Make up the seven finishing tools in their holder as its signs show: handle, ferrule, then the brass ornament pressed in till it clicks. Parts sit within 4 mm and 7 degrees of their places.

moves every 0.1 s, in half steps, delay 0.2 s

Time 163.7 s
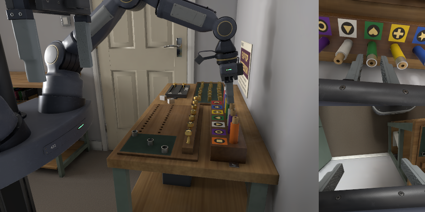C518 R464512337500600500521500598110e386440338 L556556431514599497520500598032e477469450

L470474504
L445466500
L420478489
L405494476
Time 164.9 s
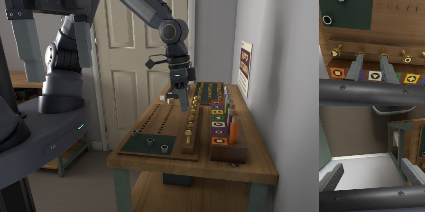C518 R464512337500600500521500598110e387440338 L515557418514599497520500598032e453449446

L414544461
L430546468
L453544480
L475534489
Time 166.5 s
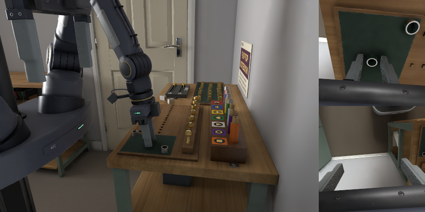C518 R464512336500600500521500598110e387440338 L490579406514599497521500598032e449453430

hold
hold
hold
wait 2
L503486503
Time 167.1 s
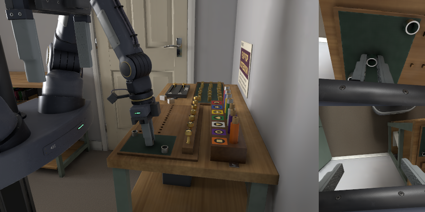C518 R464512336500600500521500598110e387440338 L490579406514599497521500598018e449453430

L509460504500500498500
L530440508499500494500
L558432514497500486500
L584434521496500480500
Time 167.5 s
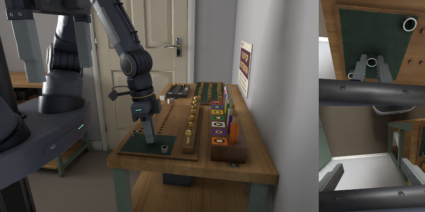C518 R464512336500600500521500598110e387440338 L491575406514599497521500598018e448451432

L595442524495500479500
L599448523495500477500
L601452521495500477500
L603456521495500477500
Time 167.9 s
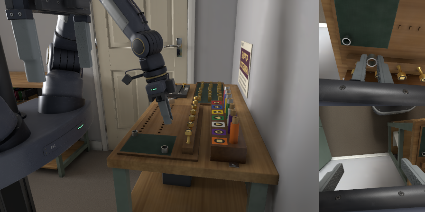C518 R464512337500600500521500598110e387440338 L507562410526597494521500598018e446447439

L603460523495500477500
L605460522495500477500
L602464519495500477500
L591472513496500480500
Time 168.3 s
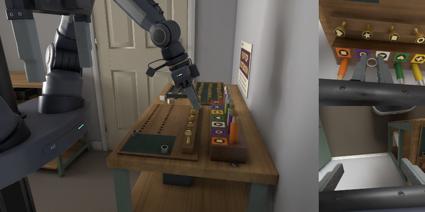C518 R464512337500600500521500598110e387440338 L529552414541591491521500598018e450448444

L573482507497500488500
L547488502
L518494500
hold
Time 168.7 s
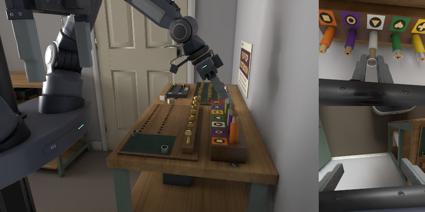C518 R464512337500600500521500598110e386440338 L549547417553584488521500598018e458452446

hold
hold
hold
L498516500
L498530498500498500500
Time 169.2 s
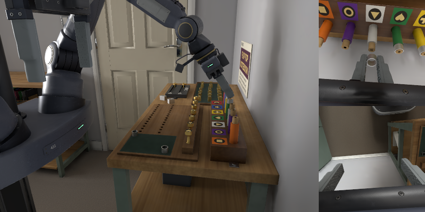C518 R464512337500600500521500598110e386440338 L552546417553584488521500598018e459453446

L500526498
L502512500
L502502502
L504500501
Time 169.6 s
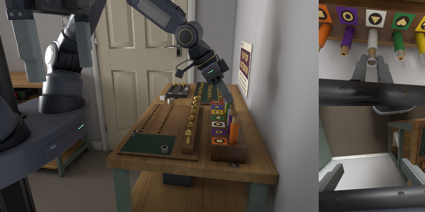C518 R464512337500600500521500598110e386440338 L552551417553584489521500598018e461455444

L506502499
L506502499501500504500
L502502502503500516500
L500502502506500529500
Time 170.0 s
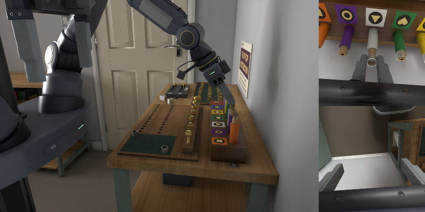C518 R464512337500600500521500598110e386440338 L553551416553584489520500598018e462456444

L498502502508500535500
L496504501508502539500
L496506501508502539500
L496506501508500535500
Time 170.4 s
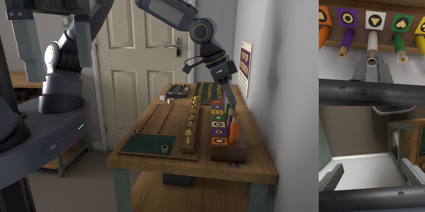C518 R464512337500600500521500598110e386440338 L554552416537593493520500598018e467460445

L496508501505500521500
L497510503
L497510503
L497508503
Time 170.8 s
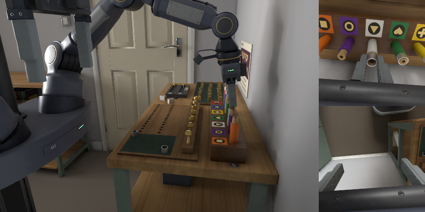C518 R464512337500600500521500598110e386440338 L554554416514599497521500598018e475470443

L498504500
hold
hold
hold
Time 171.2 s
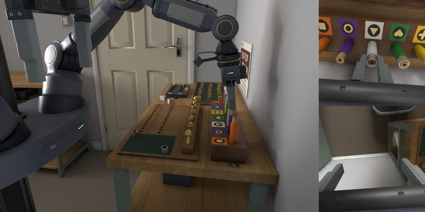C518 R464512337500600500521500598110e386440338 L553556416514599497521500598018e476471443

L498502502500500500514
hold
hold
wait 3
L486488503
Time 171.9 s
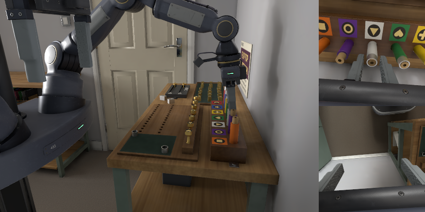C518 R464512337500600500521500598110e386440338 L553556416513599497521500598032e476471443

L467470507500498500500
L439466509500494500500
L410478511500490500500
L394496513500486500500
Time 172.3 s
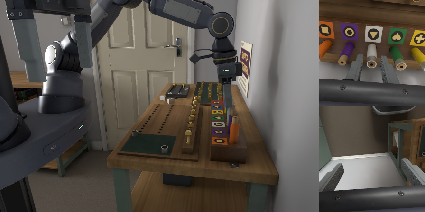C518 R464512337500600500521500598110e386440338 L549552417514599497520500598032e473467444

L390508512500484500500
L391516509500482500500e436452498
L389522508500482500500
L389526508500482502500
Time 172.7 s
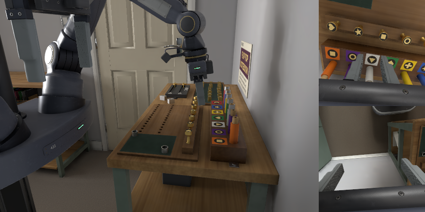C518 R464512337500600500521500598110e386440338 L530552419514599498511500599032e460453447

L391530509500482502500
L393532509500482500500
L391536507500482500500
L395540508500484502500
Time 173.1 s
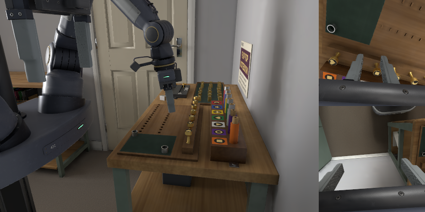C518 R464512337500600500521500598110e387440338 L507557420514599500498500600032e447446446

L397544508500484502500
L413546507500486500500
L440546505
L468534503
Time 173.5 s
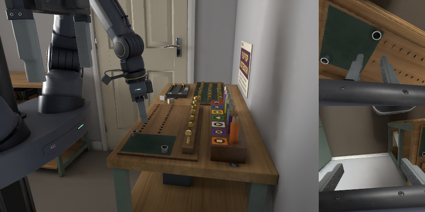C518 R464512337500600500521500598110e387440338 L485566422514599502485500599032e438443442

L486516503
hold
hold
hold
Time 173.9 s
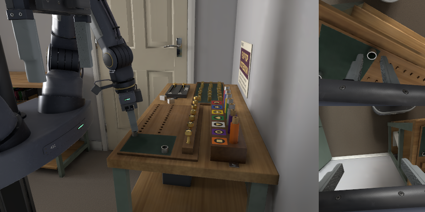C518 R464512336500600500521500598110e387440338 L476573422514599503482500598032e438445436

L500512500
L500524500
L498526500
L498520500500498500500
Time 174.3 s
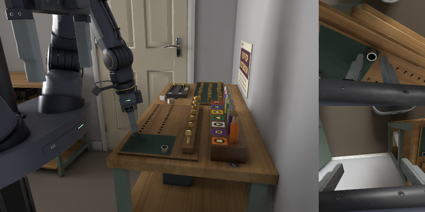C518 R464512337500600500521500598110e387440338 L476575422514599503482500598032e438445435

L498512502
hold
hold
L498498500500502500478
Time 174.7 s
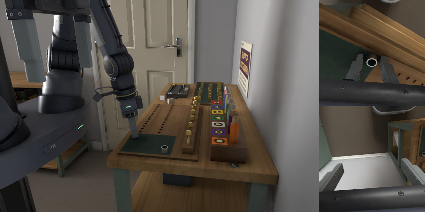C518 R464512336500600500521500598110e387440338 L476579422514599503481500598032e442448432

hold
hold
hold
hold
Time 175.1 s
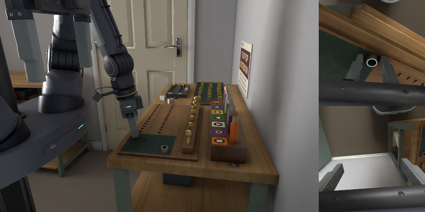C518 R464512337500600500521500598110e387440338 L476579422514599503482500598032e442448432

hold
L500496502
L506474499
L518450496500502498500
L545440488498506492500
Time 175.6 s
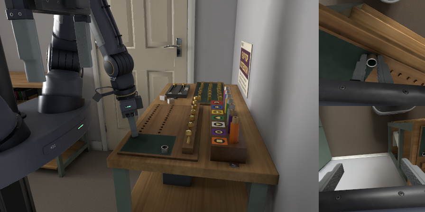C518 R464512337500600500521500598110e387440338 L476579422514599503482500598018e442448432

L574438482499512486500
L593444478500516482500
L595452475500516482500
L599456474500516480500
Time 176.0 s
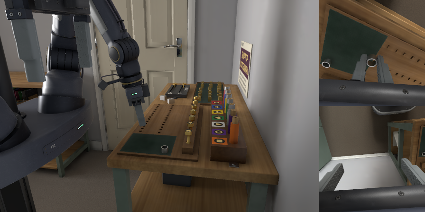C518 R464512337500600500521500598110e387440338 L486567420519598501487501599018e437444438

L601460474500516480500
L601462474500518480500
L602464472499518478500
L604464471499518478500
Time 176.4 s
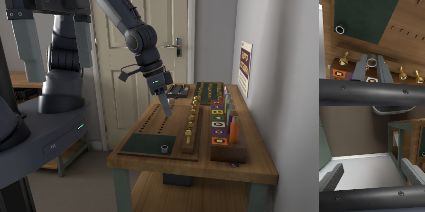C518 R464512337500600500521500598110e387440338 L507558414532595499499502600018e440445439

L602468472500518480500
L605470473498516480500
L601472474498516482500
L581478478499510486500
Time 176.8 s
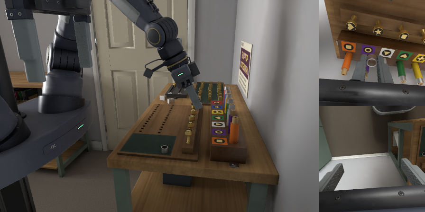C518 R464512337500600500521500598110e387440338 L529551408545589493513501599018e448449438

L558488485498506492500
L529494494
hold
hold
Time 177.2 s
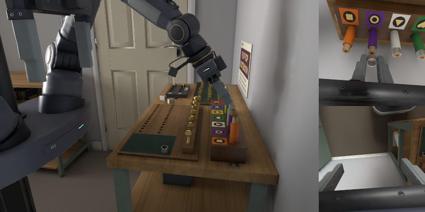C518 R464512337500600500521500598110e386440338 L547547403553584489521500598018e457454438

hold
hold
hold
L498516502502500500500
L498530502
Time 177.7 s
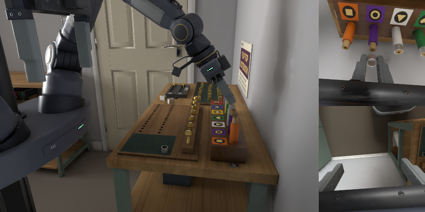C518 R464512337500600500521500598110e386440338 L549546403553584488521500598018e458455438

L498528502
L500512502
L502504502
L504500499
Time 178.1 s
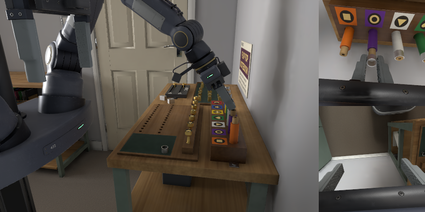C518 R464512336500600500521500598110e387440338 L549551403553584489521499598018e459456436

L506500499
L506502501501498504500
L502502502504498518500
L498502502506500529500
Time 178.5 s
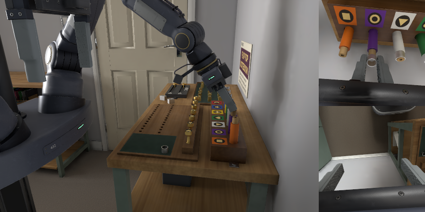C518 R464512337500600500521500598110e386440338 L550552402553584489521499598018e460457436

L498502500508502535500
L496504501508500537500
L496506501508500539500
L497506503508500535500
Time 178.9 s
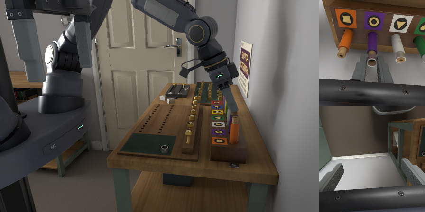C518 R464512337500600500521500598110e386440338 L551552403537593493521499598018e466462438

L497508503503500522500
L497510503
L497510503500500502500
L497508503
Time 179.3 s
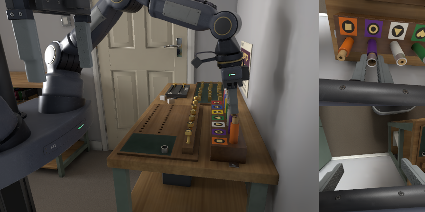C518 R464512336500600500521500598110e386440338 L550554402515599498521499598018e475472437

hold
L498502502
hold
hold
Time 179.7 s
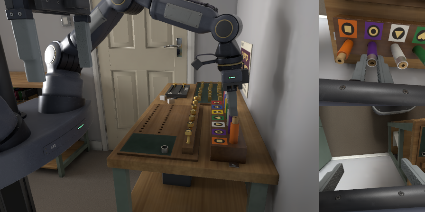C518 R464512337500600500521500598110e386440338 L550556403513599498521500598018e475473437

L498502502500500500514
hold
hold
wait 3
L486488503
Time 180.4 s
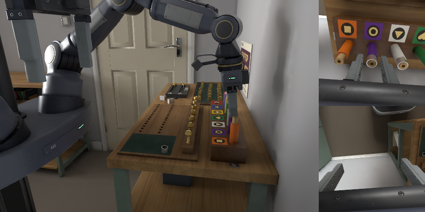C518 R464512337500600500521500598110e386440338 L550556403513599498521500598032e475473437

L466470505
L440466505
L414482498
L399504489
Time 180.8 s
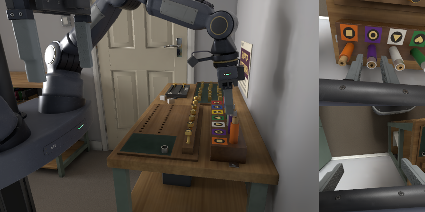C518 R464512337500600500521500598110e386440338 L546553403513599498521500598032e473469438

L394522482
L398536481
L401546478
L405552478
